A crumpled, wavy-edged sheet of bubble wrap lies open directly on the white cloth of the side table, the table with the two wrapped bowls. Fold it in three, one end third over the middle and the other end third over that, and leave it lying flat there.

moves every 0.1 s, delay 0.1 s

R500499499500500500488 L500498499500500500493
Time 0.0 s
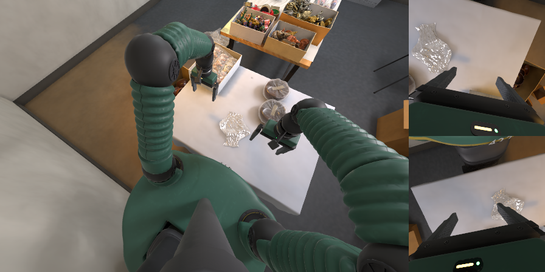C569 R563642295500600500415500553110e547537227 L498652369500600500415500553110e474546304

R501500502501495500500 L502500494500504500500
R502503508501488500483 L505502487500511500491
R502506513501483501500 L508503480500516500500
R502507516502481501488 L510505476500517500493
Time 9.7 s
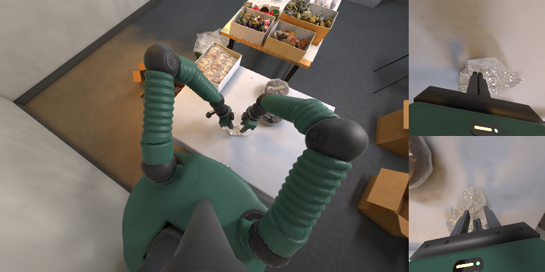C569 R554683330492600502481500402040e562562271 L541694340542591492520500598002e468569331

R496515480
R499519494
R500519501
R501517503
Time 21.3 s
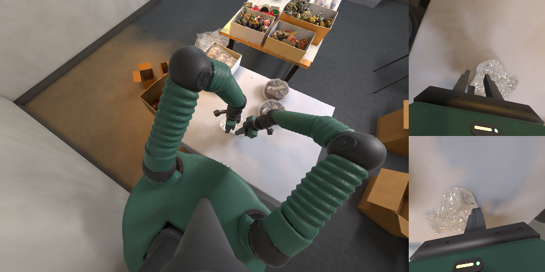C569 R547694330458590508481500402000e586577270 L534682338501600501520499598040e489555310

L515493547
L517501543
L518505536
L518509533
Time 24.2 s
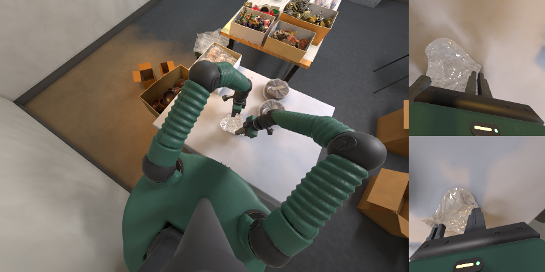C569 R547694330458590508481500402000e586577270 L545695362500600500520500598004e498576325

L499500497
L499500498500500500497
hold
hold
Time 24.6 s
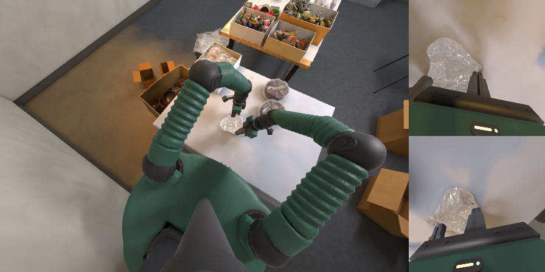C569 R547694330458590508481500402000e586577270 L545695362501600500520500598002e498576325

L499492498
L499482496
L498475491499500494500
L497474485498500488500
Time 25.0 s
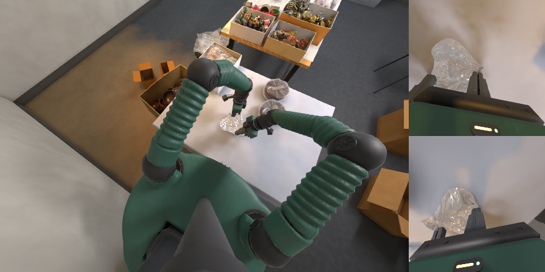C569 R547694330458590508481500402000e585577270 L544690360503600500520499598002e494571323

L495476480496500484500
L494481475496500483500
L494489471496500483500
L494496469496500483500
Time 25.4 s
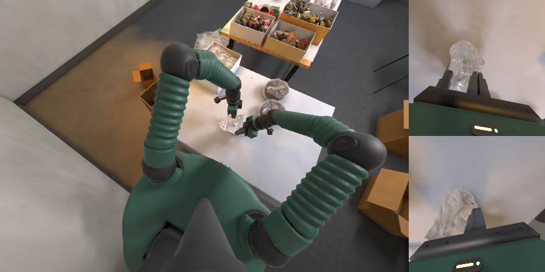C569 R547694330458590508481500402000e586577270 L542682350526596496519499598002e478561322

L494502470496500485500
L495508473497500489500
L496514477498501494500
L497517482
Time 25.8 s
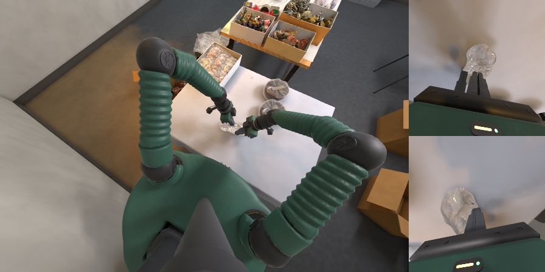C569 R548694330458590508481500402000e586577270 L540686339541591492519499598002e467562326

L498518488
L499517493
L499514497
L500509499
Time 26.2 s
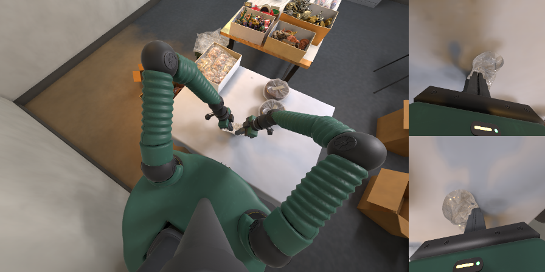C569 R547694330458590508481500402000e586577270 L540693336542590492520500598002e469566329

L500504500
hold
hold
hold
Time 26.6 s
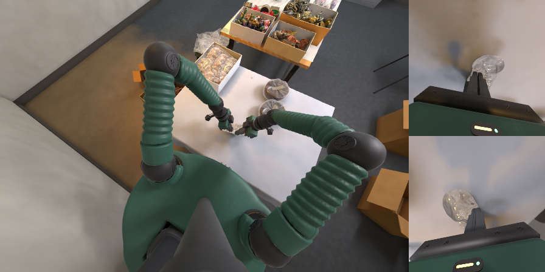C569 R548694330458590508481500402000e586577270 L540694336542591492520499598002e470567330

hold
R501498499
R502494497500500499514
R503488495499500498500
R505484492499500496529
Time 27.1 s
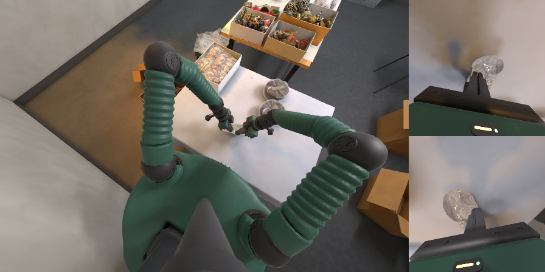C569 R548692329459591508481500402010e585574269 L540694336542591492520500598002e469567329

R507480492499500493500
R508478495498500490512
R511477509497500487500
R514479523496500486500
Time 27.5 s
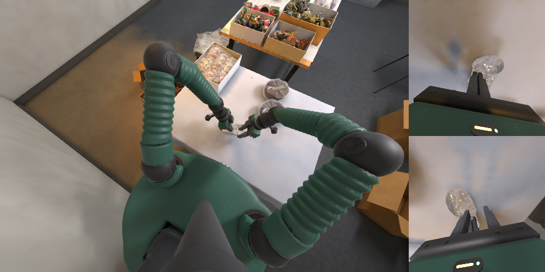C569 R550685327467594507481500402040e580567267 L540694336542591492520500598002e469567329

R513487533497500486500
R510497535497500486500
R507508533498500487500
R504516528498500489500
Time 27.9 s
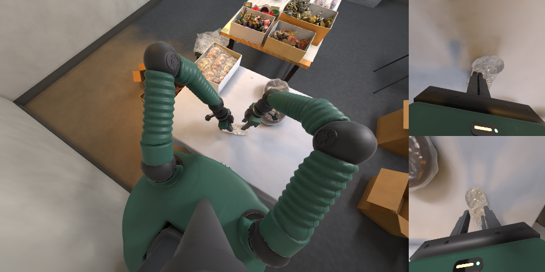C569 R556680341489599502481499402040e566570276 L540694336542591492520500598002e470567329

R502522517
R501524506
R501523499 L500502499
R500519496
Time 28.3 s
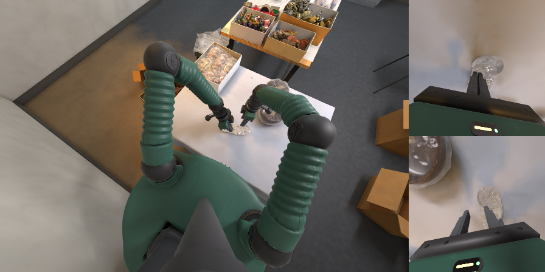C569 R557690347496600500480499402040e563578282 L540694336542590492520500598002e470567329

R500513497
R500509498500500499492
R500505497
R499501496501500500492
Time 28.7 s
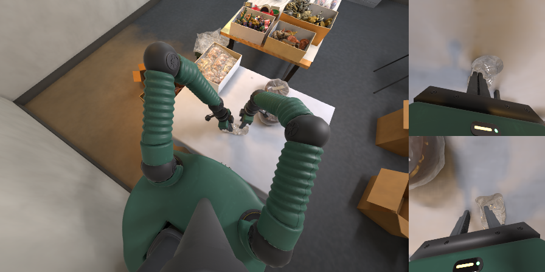C569 R556695346496600500480499402032e563580283 L540694336542590492520499598002e470567329

R500501495501500500492
R500501494500500500492
R500501494500500500492
R499501493500500500492
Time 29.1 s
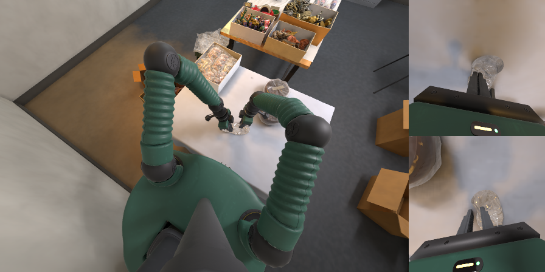C569 R556695344496600500480499402016e563578282 L540694336542590492520499598002e470567329

R499501494500500500493
R500501495500500500495
R500501496500500500497
R500501497
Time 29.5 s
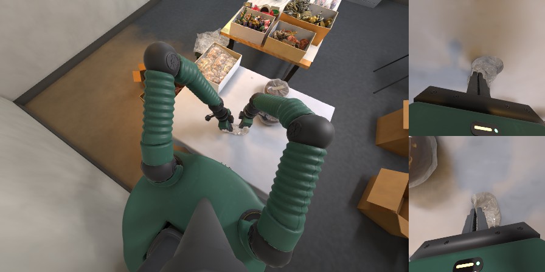C569 R556695342496600500480500402004e563576282 L540694336542590492520499598002e470567329

R500501498500500500497
hold
hold
hold
R501501500500500500511
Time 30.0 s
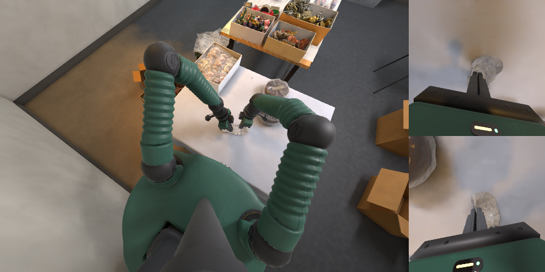C569 R556695342496600501480500402003e563576282 L540694336542590492520499598002e470567329

R502499503500500500527
R502496505
R500491506500500501520
R495483509500500502500
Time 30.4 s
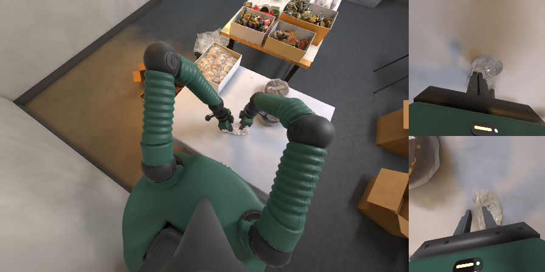C569 R556693344496600501481500402040e563577282 L540694336542590492520499598002e470567329

R490479510501500504500
R487488508501500506500
R488501504501500506500
R492512500
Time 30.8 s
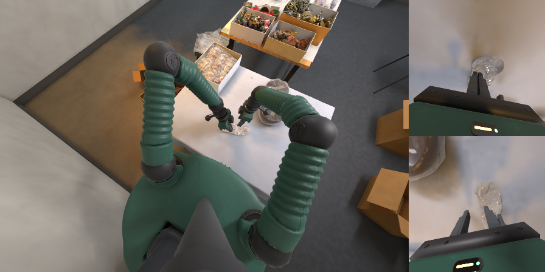C569 R551689347489599502481499402040e564577282 L540694336542590492520499598002e470567329

R497515497
R499513497
R500509497500500501492
R500504497
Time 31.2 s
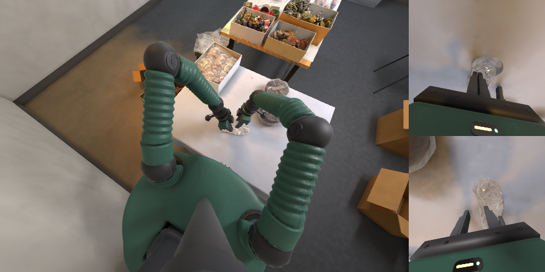C569 R550695346487599501481499402032e565580283 L540694336542590492520499598002e470567329

R501502496501500500492
R500502495
R500502495501500500492
R500502493500500500500
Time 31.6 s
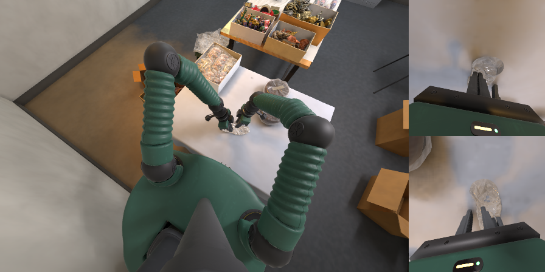C569 R550695345487599502481499402017e565578282 L540694336542590492520499598002e470567329

R500502494500500500493
R500502494
R500502496500500500496
R500502495
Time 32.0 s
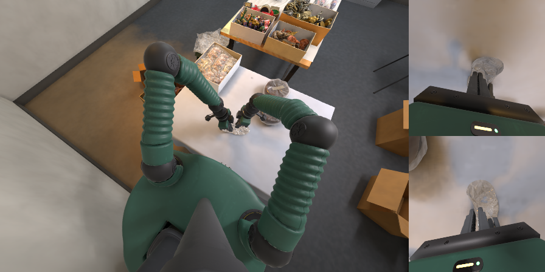C569 R549695343487599502481499402004e565577282 L540694336542590492520499598002e470567330

R501502497500500500497
hold
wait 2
L499501499500500500512
R501502498500500501500 L498499498500500501522
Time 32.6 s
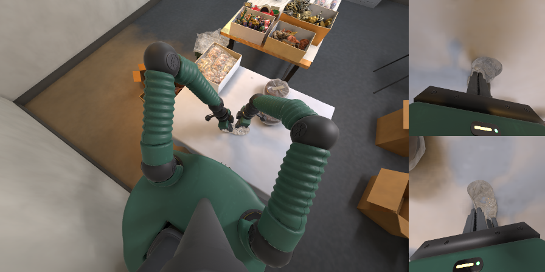C569 R549695342487599502481499402003e565577281 L540694336542590492520499598002e470567329

R501501498501500505500 L498495497500500502500
R501501498502500511500 L498490496501499504500
R501501498503500514500 L497483495501500506500
R501501498504500515500 L497477497501500507508
